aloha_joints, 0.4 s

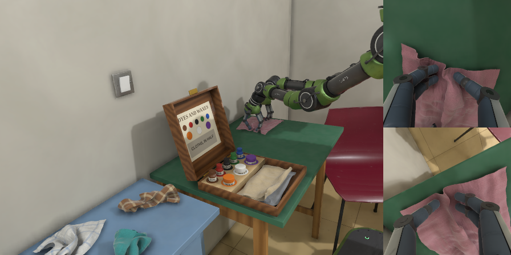R joints -4 47 46 -12 -57 -160, 789 -185 798, -2 0 -100, -98 21 2, 28, tips 0 -23 145, 12 22 146, -12 22 146. L joints -21 47 46 -24 -63 -139, 745 4 797, -3 -1 -100, 97 26 -3, 27, tips 0 20 144, 12 -24 147, -12 -24 147. Torso joints 525. Base. Camera -84 1207 1357, 70 -62 -34, -68 -72 -10
[-0.369, 0.829, 0.800, -0.422, -1.099, -2.419, 0.22, 0.000, 0.020, 0.144, 0.012, -0.024, 0.147, -0.012, -0.024, 0.147, -0.078, 0.823, 0.810, -0.218, -0.988, -2.794, 0.22, 0.000, -0.023, 0.145, 0.012, 0.022, 0.146, -0.012, 0.022, 0.146, 0.525, 0.000, 0.000, 0.000]

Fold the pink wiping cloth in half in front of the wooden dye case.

[-0.368, 0.831, 0.790, -0.422, -1.094, -2.417, 0.06, 0.000, 0.011, 0.142, 0.012, -0.015, 0.144, -0.012, -0.015, 0.145, -0.077, 0.827, 0.799, -0.215, -0.986, -2.795, 0.22, 0.000, -0.023, 0.146, 0.012, 0.022, 0.147, -0.012, 0.022, 0.147, 0.525, 0.000, 0.000, 0.000]
